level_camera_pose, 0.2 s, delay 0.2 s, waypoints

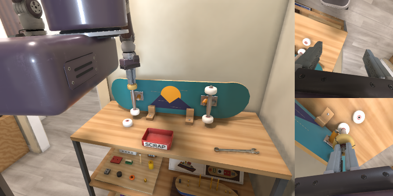R -101 266 821, -1 100 -1, -78 -1 -62, 12. L -399 144 617, 0 100 0, -99 0 13, 94. Base. Camera 495, -3 41 91, 100 6 0
R475567455499600499422499438012 L400536404500600500401500513094 B500500500

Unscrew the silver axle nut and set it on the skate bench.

R475567455500600499496499400009
